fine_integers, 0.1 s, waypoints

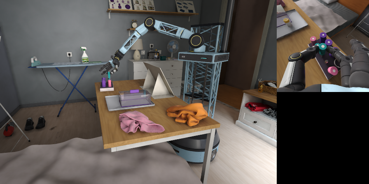R 681 -588 924, 71 36 -61, 46 -89 0, 19, tips 0 -23 176, 30 94 177, 0 20 178, -30 101 174. Base. Camera 1486 837 1223, -61 -73 -30, -77 64 0
68126,-58776,92375,-25705,-6196,-12721,1945,0,-2278,17587,3034,9385,17656,0,1997,17787,-3034,10099,17397,0,0,0

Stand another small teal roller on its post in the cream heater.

68172,-58563,90816,-25700,-6169,-12665,394,0,-1791,17437,3034,9443,17651,0,1064,17488,-3034,10015,17438,9,-1,-5
